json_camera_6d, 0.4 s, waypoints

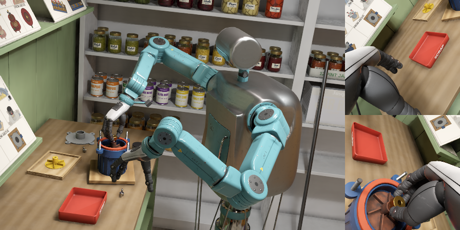R -230 83 1826, -9 93 35, -75 17 -64, 16, tips 16 32 124, 24 62 125, 6 63 125. L -117 200 1368, -9 93 35, 89 24 -39, 96, tips 15 12 123, 21 -106 124, 4 -106 125. Base. Camera 1760, 9 -93 -35
{"right": {"position": [-0.230, 0.083, 1.826], "rotation": [0.655, 0.325, -0.682, -0.749, 0.167, -0.641], "gripper": 0.016, "thumb": [0.016, 0.032, 0.124], "index": [0.024, 0.062, 0.125], "middle": [0.006, 0.063, 0.125]}, "left": {"position": [-0.117, 0.200, 1.368], "rotation": [0.447, -0.273, 0.852, 0.890, 0.236, -0.391], "gripper": 0.096, "thumb": [0.015, 0.012, 0.123], "index": [0.021, -0.106, 0.124], "middle": [0.004, -0.106, 0.125]}, "base": [0.000, 0.000, 0.000]}

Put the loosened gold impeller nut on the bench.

{"right": {"position": [-0.232, 0.083, 1.825], "rotation": [0.951, 0.187, -0.248, -0.296, 0.307, -0.904], "gripper": 0.001, "thumb": [0.017, 0.055, 0.115], "index": [0.022, 0.052, 0.121], "middle": [0.006, 0.050, 0.120]}, "left": {"position": [-0.116, 0.200, 1.368], "rotation": [0.447, -0.272, 0.852, 0.890, 0.236, -0.391], "gripper": 0.096, "thumb": [0.015, 0.012, 0.123], "index": [0.021, -0.106, 0.124], "middle": [0.004, -0.106, 0.125]}, "base": [0.000, 0.000, 0.000]}
